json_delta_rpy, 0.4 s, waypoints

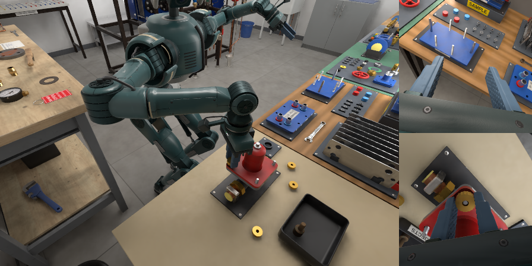R 427 -382 900, 1 1 -100, -65 76 0, 25. L 464 382 1047, 84 0 -55, 0 -100 -1, 60. Base. Camera 503 -777 1354, -31 67 -67, 90 43 1

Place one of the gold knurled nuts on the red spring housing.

{"right": {"position": {"x": 0.0, "y": 0.0, "z": -1.8}, "grip": 0.37}, "left": {"position": {"x": 0.3, "y": -0.2, "z": 0.0}}, "base": {"forward": 0.0, "left": 0.1, "turn_left": 0.0}}
